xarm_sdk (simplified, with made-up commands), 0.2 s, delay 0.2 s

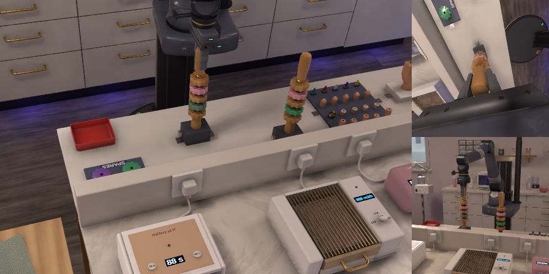R 564 -70 288, 0 0 -100, -99 -11 0, 30. Camera 1756 -375 1138, -71 20 -68, 21 97 7
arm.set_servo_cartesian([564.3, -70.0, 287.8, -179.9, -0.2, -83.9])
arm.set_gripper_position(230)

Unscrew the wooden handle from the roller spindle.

arm.set_servo_cartesian([564.8, -70.5, 288.3, -180.6, 0.1, -36.9])
arm.set_gripper_position(4)
